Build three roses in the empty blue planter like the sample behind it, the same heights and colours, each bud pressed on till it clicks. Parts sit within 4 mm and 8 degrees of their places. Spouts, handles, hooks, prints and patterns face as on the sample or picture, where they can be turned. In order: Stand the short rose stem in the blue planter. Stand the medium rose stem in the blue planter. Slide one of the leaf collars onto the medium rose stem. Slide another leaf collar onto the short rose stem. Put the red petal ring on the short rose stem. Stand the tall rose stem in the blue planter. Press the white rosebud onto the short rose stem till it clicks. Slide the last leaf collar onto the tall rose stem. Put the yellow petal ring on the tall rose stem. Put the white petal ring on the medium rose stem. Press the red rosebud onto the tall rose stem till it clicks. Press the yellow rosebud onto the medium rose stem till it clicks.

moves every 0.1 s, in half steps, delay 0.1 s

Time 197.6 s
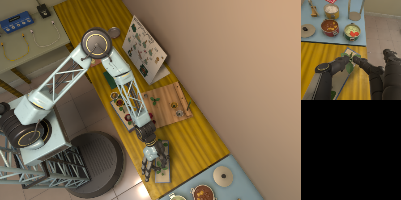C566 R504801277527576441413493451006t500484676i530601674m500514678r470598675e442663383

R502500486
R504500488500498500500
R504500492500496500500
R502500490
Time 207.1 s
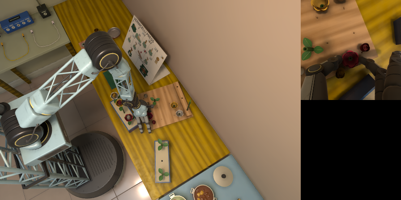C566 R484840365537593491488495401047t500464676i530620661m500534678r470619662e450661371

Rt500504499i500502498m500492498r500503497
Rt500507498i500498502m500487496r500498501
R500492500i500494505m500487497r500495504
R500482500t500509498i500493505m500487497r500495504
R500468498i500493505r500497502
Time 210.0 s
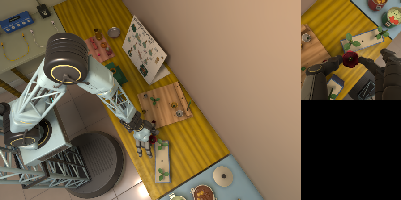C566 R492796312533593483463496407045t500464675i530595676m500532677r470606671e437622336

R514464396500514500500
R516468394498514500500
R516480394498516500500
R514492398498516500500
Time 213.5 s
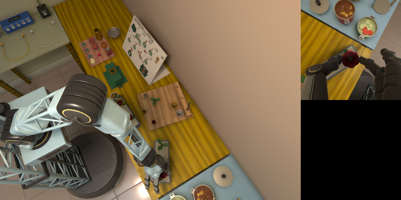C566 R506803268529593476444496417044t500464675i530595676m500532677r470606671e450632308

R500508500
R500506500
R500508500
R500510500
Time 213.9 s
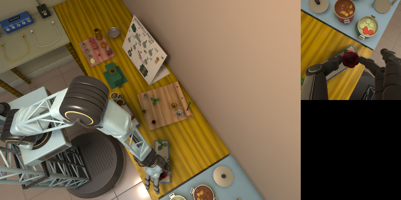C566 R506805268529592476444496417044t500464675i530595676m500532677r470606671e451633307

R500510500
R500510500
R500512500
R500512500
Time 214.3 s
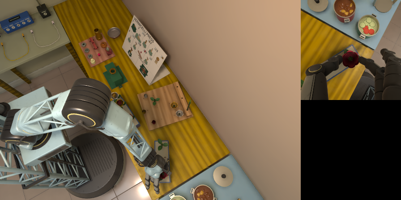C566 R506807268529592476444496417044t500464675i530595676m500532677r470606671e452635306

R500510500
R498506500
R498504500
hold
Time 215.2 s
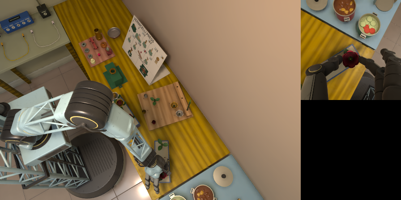C566 R506809268529592476444496417046t500464676i530595676m500533678r470606671e453636305

R500492500t500499500
R502482500t500499500m500501500
R504468506t500497500m500503500
R506456516t500501500i500529481m500499500r500518486
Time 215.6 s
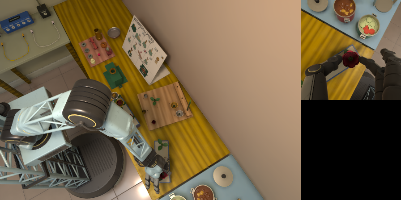C566 R507807268529593476444496417049t500462676i530595676m500535678r470606671e452635306

R516450542500496500500t500505499i500527483m500493499r500515488
R526452568500492498500t500509499i500512492m500487498r500507495
R536456584500486496500t500501500i500508493m500500501r500506494
R538462590500480494500t500502501m500500501
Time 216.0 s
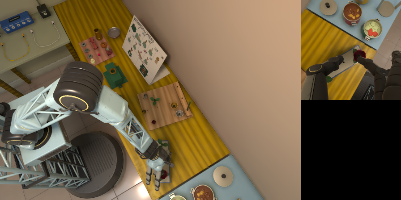C566 R512795281532592478449497414037t500467675i530618662m500528677r470621660e446627319

R538466592500476492500t500499501m500501501
R538468594502474490500t500503500i500501500m500493499r500503497
R540470596502474490500t500501500i500501499m500499500r500505495
R540472594500476490500m500499500
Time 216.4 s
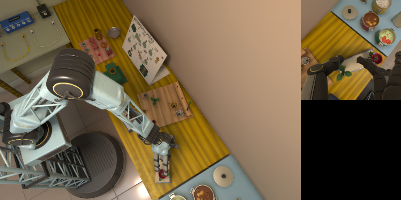C566 R519789299540590484463500407036t500468676i530624657m500526678r470619662e442624324

R540478598500474488500t500504499i500499501m500496499r500504496
R540480598500474488500t500501500i500501499m500501500r500506495
R540480594500476488500t500501500m500499500
R540480596498476488500t500501501m500502501r500505496
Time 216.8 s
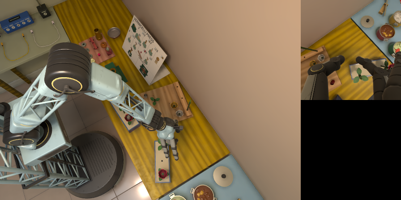C566 R529784322550586493483502401033t500469675i530624657m500526677r470622659e439623329

R540484600498476488500r500502498
R540486598498476486500t500501500r500501499
R540488598498476486500m500501500e506514530
R540492598498478486500e508518534
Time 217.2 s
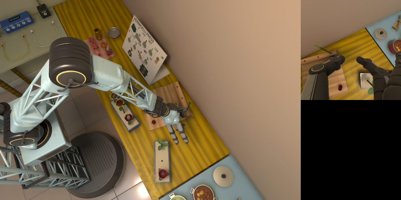C566 R538781343559581500501500400033t500470676i530624657m500527678r470624657e440625335

R540496602496478486500
R540500596496478486500
R538508590498482488500
R534514582498486488500
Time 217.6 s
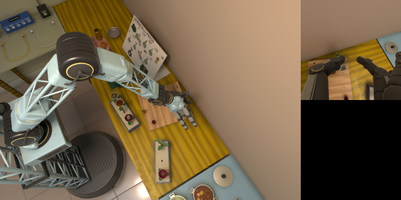C566 R546780362565576507514497401034t500470676i530624657m500527678r470624657e441629342

R526524564498492492500
R518528546500496496500
R510526524
R506522510
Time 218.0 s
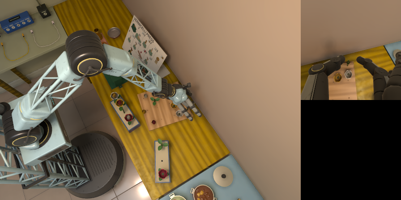C566 R551785374567573510520495402034t500470676i530624657m500527678r470624657e445636350

R502512504
hold
hold
hold
hold
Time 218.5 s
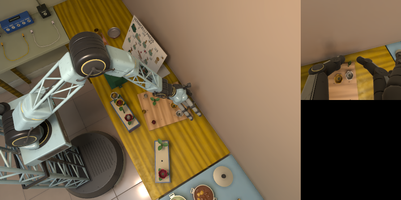C566 R551787375567573510520495402034t500470676i530624657m500527678r470624657e446639351

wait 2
R498508498
R496520498
R498540500
R500554502t500502500m500498500
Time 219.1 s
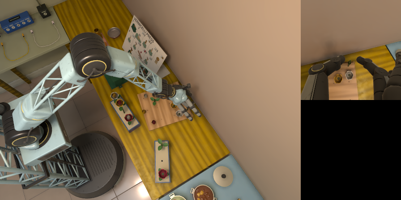C566 R551789375567573510520495402034t500470676i530624657m500527678r470624657e447640351

R500564500t500505500m500495500
R500566498
R498558498t500505500m500495500
R498544500t500502499i500500501m500497499
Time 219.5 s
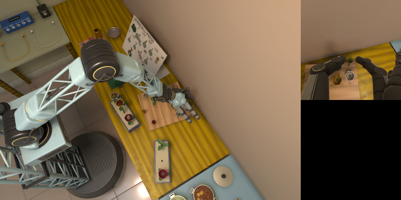C566 R551802375567573510520495402026t500474676i530624657m500524678r470624657e454649351

R500528502t500505498i500497503m500491497r500497503e510524508
R500518500t500502500i500500501m500498500r500500499
R500508500t500503501m500498501r500501499
R498504500t500502501i500501499m500499502r500502498
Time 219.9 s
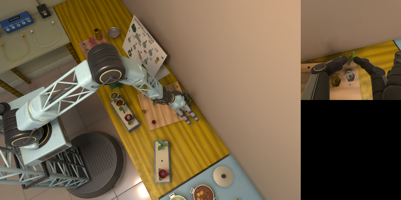C566 R551809375567573510520495402017t500478675i530624657m500518677r470623658e457655352

R498502500t500504501m500497501
Rt500504500m500495500
Rt500505500m500494500
Rt500505500m500495500
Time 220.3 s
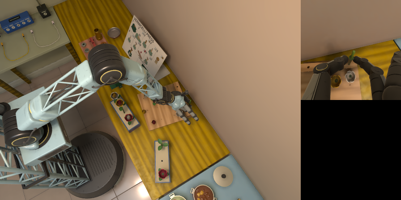C566 R551810375567573510520495402011t500481676i530622659m500515678r470625657e457655352

Rt500505500m500495500
R500498500t500503499i500502498m500494498r500499501
R500490500t500506497i500499501m500487494r500493506
R500480500t500510495i500495504m500481491
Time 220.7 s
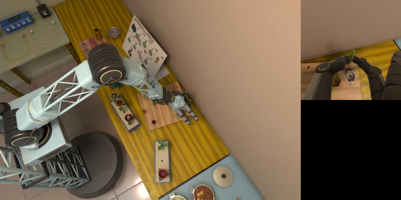C566 R551810375567573510520495402005t500484676i530622660m500512679r470624657e456655352

R502462498i500492506m500483491r500492506
R502448494t500512495i500491507m500482492r500492506
R500446480i500492506r500492506
R498456468i500492505r500492505
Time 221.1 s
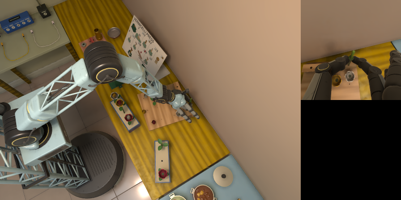C566 R551803375568573510520495402003t500485676i530614666m500511678r470615664e454649351

R496472468i500497502r500492505
R496484478500502500500i500497502r500492505
R496492490i500496503r500492505
R500496498i500497502r500492504
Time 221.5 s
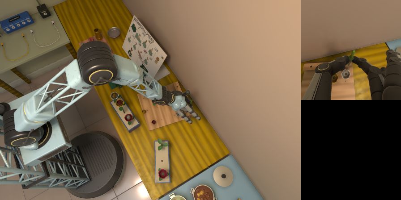C566 R550796368567573509519495402003t500485675i530607671m500511678r470604672e452643346

Ri500500499
Ri500502498r500496502
R500500498r500497501
R496496490
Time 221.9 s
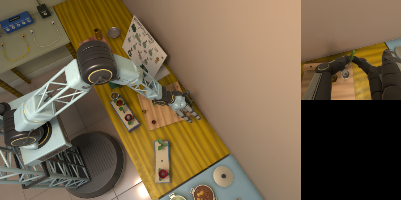C566 R550796368568573509519495402003t500485675i530602674m500511678r470597675e452643346

R494490480500502500500
R488484462500506500500
R480480444500510500500
R472478426500514502500
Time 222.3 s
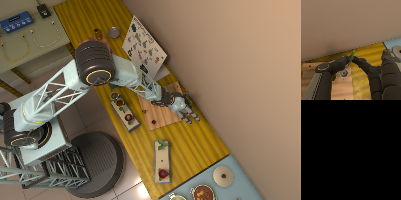C566 R549794364568573508517495402003t500485676i530602674m500511678r470595676e451641344

R466476414500516502500
R462478406500518502500
R460480402498520502500
R458482404498520502500e480470478
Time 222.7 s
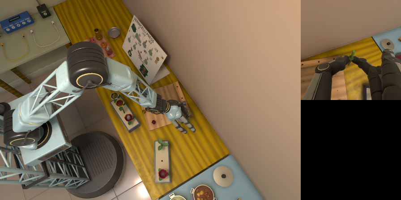C566 R542789346568574501506496400003t500485675i530602674m500511678r470595676e447633337

R456486404500518500500e484474474
R456488404500518500500e488478472
R456494404498520500500e490480470
R454496406498520500500e492484468
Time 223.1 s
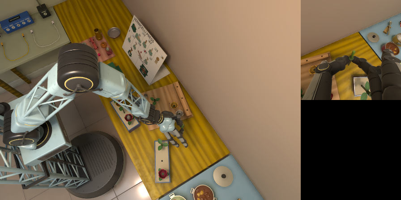C566 R533786326567574491492495400003t500485675i530602674m500511678r470595676e444627330

R452500406500518500500e494488466
R450504406500518500500e498492466
R448510408498518498500
R450518418498516498500
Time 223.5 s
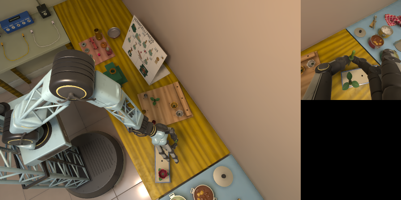C566 R521786303565574481477495403003t500485675i530602674m500511678r470595676e443625320

R452524432500514500500
R460530450500510500500
R466534468
R478532486
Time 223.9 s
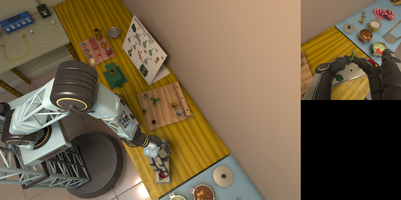C566 R512790290564573476469495405003t500485675i530602674m500511678r470595676e445627315

R486522496
R492512500
hold
hold
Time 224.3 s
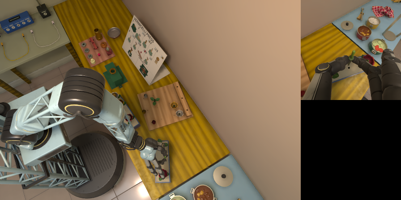C566 R509795288564573475469495405003t500485675i530602674m500511678r470595676e449631313

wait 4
R498500500
R494500502
R490500502
R488502502
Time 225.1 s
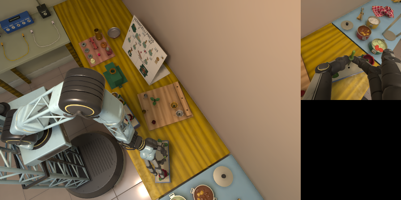C566 R508795289564573475469495405003t500485675i530602674m500511678r470595676e449631313

R488504502
R490506502
R492506502498500502500
R494510500
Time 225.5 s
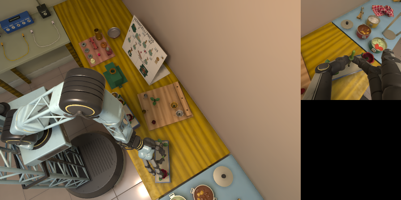C566 R506796289564573475469495405003t500485675i530602674m500511678r470595676e449631313

R498510500
R500508500
R498508500
R498508500
